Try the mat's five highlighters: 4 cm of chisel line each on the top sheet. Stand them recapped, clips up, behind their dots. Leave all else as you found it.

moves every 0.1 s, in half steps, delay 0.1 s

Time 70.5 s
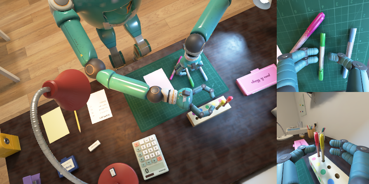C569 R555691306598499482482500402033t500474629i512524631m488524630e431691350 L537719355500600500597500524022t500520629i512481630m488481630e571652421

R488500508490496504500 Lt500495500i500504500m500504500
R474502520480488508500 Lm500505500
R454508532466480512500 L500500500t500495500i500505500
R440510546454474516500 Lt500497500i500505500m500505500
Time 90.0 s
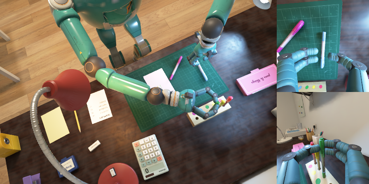C569 R556682301598500482482501402007t500486629i512510631m488510631e433683348 L551707362500600500595500532022t500520629i512481630m488481631e576648432

R500500500
hold
hold
hold
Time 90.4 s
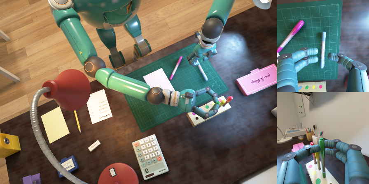C569 R556682301598500482482501402007t500486629i512510631m488510631e433683348 L551708362500600500595500532022t500520629i512481630m488481631e576648432

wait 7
R500500498
R500496500
R500494500500500498500
R500494498500500496500
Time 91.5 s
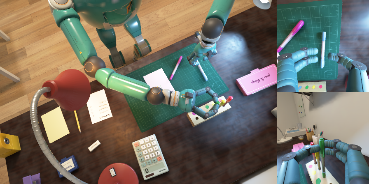C569 R556682301598500482482501402007t500486629i512510631m488510631e433683348 L551708362500600500595500532022t500520629i512481630m488481631e576648432

R500498500500500496500
R500504500
R500508500
R500510500
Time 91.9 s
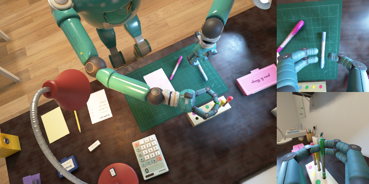C569 R556682301598498482482502402007t500486629i512510631m488510631e433684349 L551708362500600500595500532022t500520629i512481630m488481631e576648432

R500510500
R500510500
R500510500
R500512500
